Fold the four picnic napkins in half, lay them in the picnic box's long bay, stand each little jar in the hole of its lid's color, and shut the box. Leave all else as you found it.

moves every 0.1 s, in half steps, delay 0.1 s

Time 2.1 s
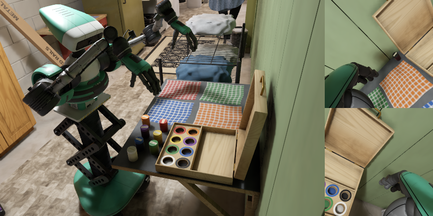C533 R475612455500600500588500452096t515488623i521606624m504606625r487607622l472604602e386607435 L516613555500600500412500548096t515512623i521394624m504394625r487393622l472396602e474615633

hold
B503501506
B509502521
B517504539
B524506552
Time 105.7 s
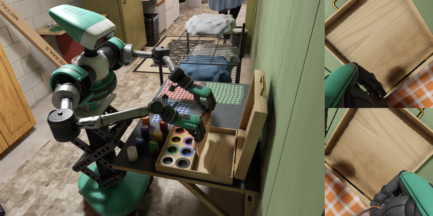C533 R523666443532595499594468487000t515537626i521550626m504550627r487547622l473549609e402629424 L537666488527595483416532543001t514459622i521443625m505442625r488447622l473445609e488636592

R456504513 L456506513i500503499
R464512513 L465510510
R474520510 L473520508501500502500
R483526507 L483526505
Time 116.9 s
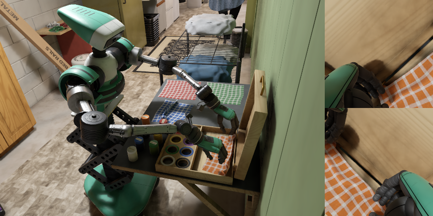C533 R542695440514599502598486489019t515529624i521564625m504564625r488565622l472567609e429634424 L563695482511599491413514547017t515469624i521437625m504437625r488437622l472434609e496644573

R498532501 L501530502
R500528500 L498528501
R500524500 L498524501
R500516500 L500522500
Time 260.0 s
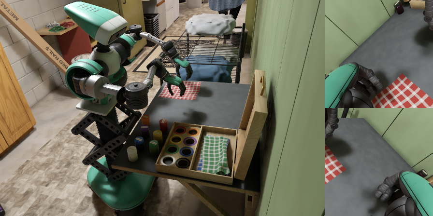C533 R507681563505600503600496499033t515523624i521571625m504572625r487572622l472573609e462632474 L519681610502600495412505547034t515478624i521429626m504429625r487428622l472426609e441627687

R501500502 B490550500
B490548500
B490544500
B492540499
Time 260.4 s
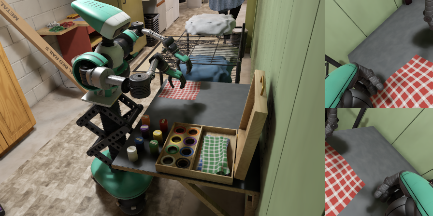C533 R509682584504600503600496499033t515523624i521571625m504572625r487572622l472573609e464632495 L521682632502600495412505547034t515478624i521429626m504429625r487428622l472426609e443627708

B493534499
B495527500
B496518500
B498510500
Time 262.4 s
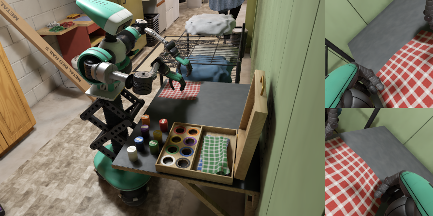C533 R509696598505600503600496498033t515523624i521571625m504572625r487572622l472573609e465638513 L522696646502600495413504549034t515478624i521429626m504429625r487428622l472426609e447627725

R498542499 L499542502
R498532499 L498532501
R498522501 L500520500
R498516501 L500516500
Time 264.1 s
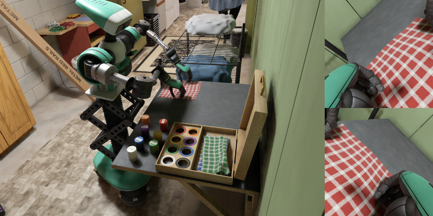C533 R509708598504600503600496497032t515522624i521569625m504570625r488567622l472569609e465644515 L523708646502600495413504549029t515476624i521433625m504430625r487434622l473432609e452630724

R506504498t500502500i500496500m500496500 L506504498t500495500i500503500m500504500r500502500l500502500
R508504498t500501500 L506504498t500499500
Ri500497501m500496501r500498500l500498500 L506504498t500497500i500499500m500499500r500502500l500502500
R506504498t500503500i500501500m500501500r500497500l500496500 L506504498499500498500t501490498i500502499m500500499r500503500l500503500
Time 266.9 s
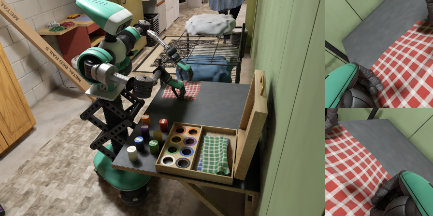C533 R511708598505600503600495497004t516538624i521556625m504558625r488553622l472555609e465644515 L524705646502600495414504550030t515476624i521430625m504430625r487429622l472428609e452629724

hold
Lt500503500i500497500m500497500r500497500l500497500
Lt500503500
Rm500498500l501499500 L498500501t500503500
hold
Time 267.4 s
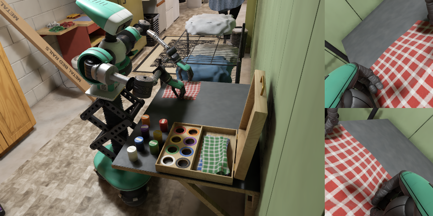C533 R511708598505600503600495497004t516538624i521556625m504558625r488551622l472554609e465644515 L524705646502600495414504550038t515479624i521426625m504426625r487426622l472424609e452629724

Lt500503500i500498500m500498500r500498500l500498500
hold
Rr500499500
L498498501
hold
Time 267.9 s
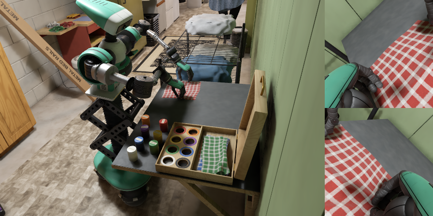C533 R511708598505600503600495497004t516537624i521556625m504557625r488551622l473553609e465644515 L523705646502600495414504550044t515483624i521424625m504424626r487423622l472421609e452629724

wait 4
L500500500
hold
hold
L500502500
L500506500
L500508500
L500510500
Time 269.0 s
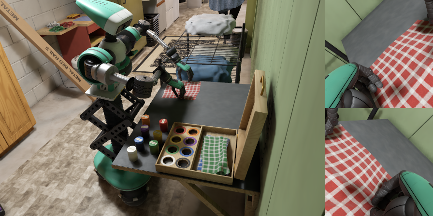C533 R511708598505600503600495497004t516537624i521556625m504557625r488550622l473553609e465644515 L523706646502600495414504550044t515483624i521424625m504424626r487423622l472421609e452629724

R498502499 L500508500
R498500499 L500508500
R498494501
R500488500
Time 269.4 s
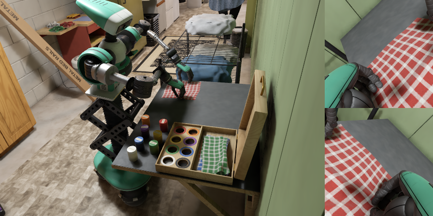C533 R511708598505600503600495497004t515537624i521556625m504557625r488550622l473553609e465644515 L523708646502600495414504550044t515483624i521424625m504424626r487423622l472421609e452630724

R502486499i500502500m500501500r500503500l499503500
R502488499t500499500i500503500m500503500r500507500l500505500
Rt500494500i500508500m500508500r500509500l498512500
R502496501i500507500m500508500r500512500l500510500 Lt500499501
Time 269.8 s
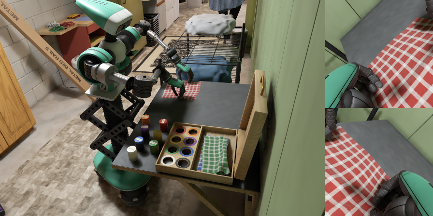C533 R511706598505600503600496497007t515535624i521557625m504557625r488553622l472555609e465643514 L523708646502600495414504550044t515483624i521424625m504424626r487423622l472421609e452630724

R502498499501500502500l500509500
Rm500502500 Lt501499501
hold
Rt500497500i500503500m500502500r500503500l500503500
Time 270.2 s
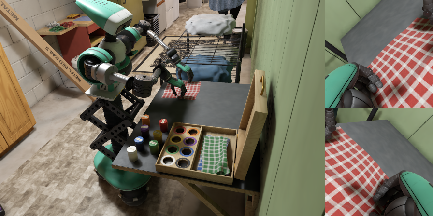C533 R511705598504600503600496497020t515529624i521564625m504565625r488565622l472567609e465643514 L523707646501600495414504550044t515483625i521424625m504424626r487423622l472421609e453630724

hold
Rm500502500
Lt501500500
Rt500497500i500503500m500503500r500503500l500503500
R502500501 Lt501500499
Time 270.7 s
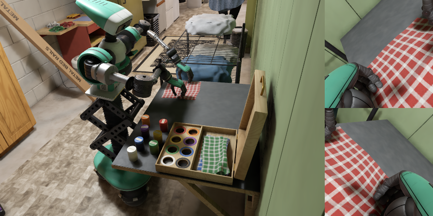C533 R511705598504600503600496497025t515527624i521567625m504567625r488568622l472569609e465643514 L523707646501600495414504550044t515483625i521424625m504424626r487423622l472421609e453630724

Rr500502500
hold
Rt500497500i500503500m500503500r500502500l500503500
hold
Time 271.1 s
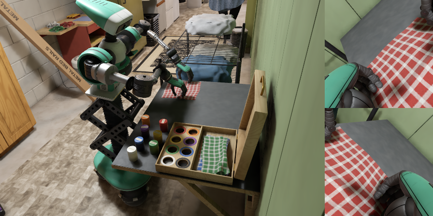C533 R511705598504600503600496497030t515524624i521570625m504570625r488570622l472572609e465643514 L523708646501600495414504550044t515483624i521424625m504424626r487423622l472421609e453630724

R502500499r500502500
Lt501499501
Rt500498500i500502500m500502500r500502500l500502500
Rr500502500
hold
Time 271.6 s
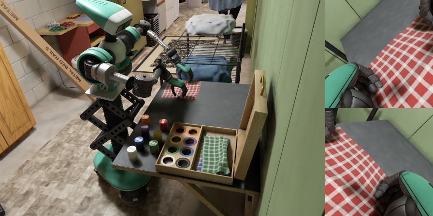C533 R512705598504600503600496497037t515521624i521573625m504573625r488573622l472576609e465643514 L523707646502600495414504550044t515483625i521424625m504424626r487423622l472421609e453630724

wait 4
R502500501
hold
hold
hold
R500502500
R500506500 Lt502499500
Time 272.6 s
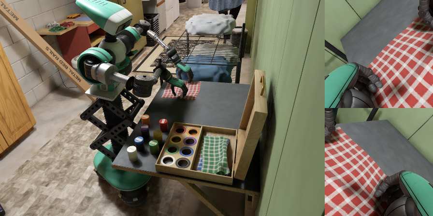C533 R512705598504600503600496497039t515520624i521574625m504574625r488574622l472576609e465643515 L523707646501600495414504550044t515483625i521424625m504424626r487423622l472421609e453630724

R500510500
R500512500
R500510500 Lt501499499
R500508500
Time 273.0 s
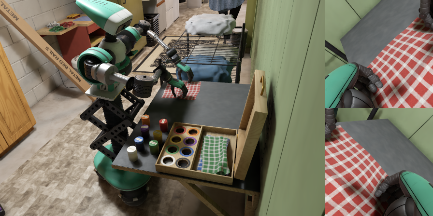C533 R512707598504600503600496497039t515520624i521574625m504574625r488574622l472576609e465643515 L523707646501600495414504550044t515483625i521424625m504424626r487423622l472421609e453630724

hold
R500504500
hold
Lt501499501
Rt501501500i500499500m500499500r500499500l501499500 Lt501498501i500501501m500502500r500501500l500501500
Rt501505500i500498500r500495500l501495500 Lt500496500i500502500r500506500l500506500
R502504499t501511498i500495499m500497499 L502504499t500498500m500502500r500503500l500502500
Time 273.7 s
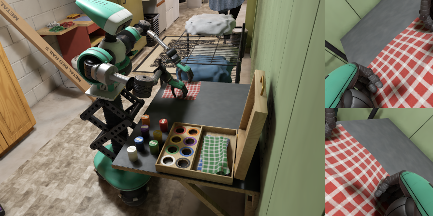C533 R512708598504600503600496497038t514520624i521574625m504574625r488574622l472576609e465644515 L523707646502600495414504550043t515483624i521424626m504425625r487424622l472422609e453630724

Rt502518497i500492499m500496499r500496500l500496500 L504504499t500497500i500502500r500505500l500505500
R504504499t502517496m500495499r500498500l500497500 Lt501491499i500504499m500502499
R504502499t501512497i500494499m500495499r500497500l500497500 L504504499499498498500t501495500i500503500m500503500r500501500l500501500
R504500499499500498500t500507498i500495499m500495499r500496500l500496500 L504504499i500501500m500502500r500502500l500503500
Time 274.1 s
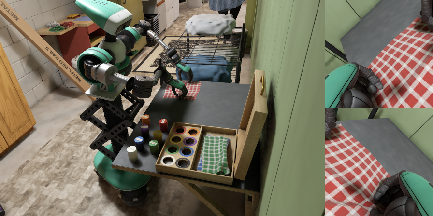C533 R512708598504600503600496497016t516537621i521566624m504569624r488569622l473570610e465644515 L524708646501600495413504550040t515482624i521428625m504427625r487430622l472427609e453630724

R504500499t500502500i500497500m500496500r500496500l500496500 L506504498499500498500t500499500r501500500l500501500
Rt500501500i500498500r500496500l500496500 Lt501496500r500503500l500503500
R504500499t500499501m500498500r500497500 Lt501490499i500503500m500502500r500503500l500502500
Rr500497500l500497500 L504504501t501497500i500504500m500505500l500503500
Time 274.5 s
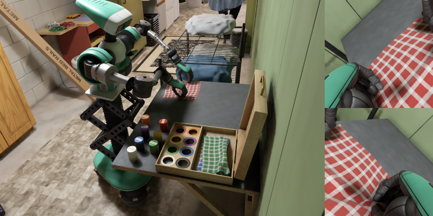C533 R513708598505600503600495497008t516540620i521562624m504565624r488564622l473566610e465644515 L524707646502600495413504550041t515484625i521428625m504428625r487431622l472429609e453630724

R504500501t500499501 L506504500i500504500m500505500
Rt500501500i500498500m500498500r500498500 Lt500498500i500504500m500505500r500502500l500502500
R504502499t500502500l500499500 L506506498t500495500i501500500m500501500r500504500l500503500
Lt500488499i500502500m500501500l500503500
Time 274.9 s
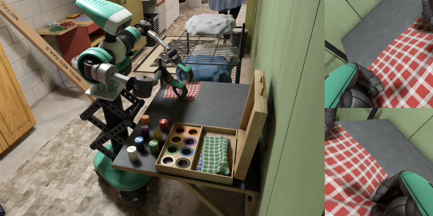C533 R513708598505600503600496497007t516540621i521561624m504563624r488561622l473563610e465644515 L525707645502600495413504550037t515486625i521433625m504434625r487434622l472432609e454630723

R502500499t500501500r500499500l500498500 Lt500496499m500501500r500500499l500501500
Rt499498501i500500501m500499501r500498500 Lt500491499r500502500l500503500
Rt499496502i500501501m500500501 Lt501484498i500505499m500503499r500503500
Rt499495502i500502501l500499500 Lt500493500i500501500m500501500r500501500l500501500
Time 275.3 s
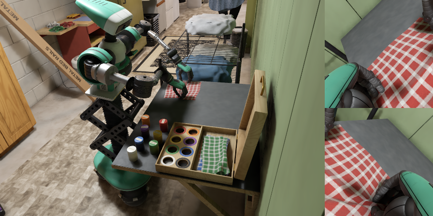C533 R513708598505600503600495497006t516539622i521560624m504562624r488560622l472561610e465644515 L525707645502600495413504550036t515486624i521435625m504435625r487437622l472435609e454630723

Rm500500501r500498500l500498500 L504504501t501487498i500503499m500502499r500502500l500502500
Lt500496500i500498501m500499501r500498500l500498500
Rt500497501 Lt500489499i500502500m500501500r500502500l500502500
Lt501485498i500505499m500503500r500502500
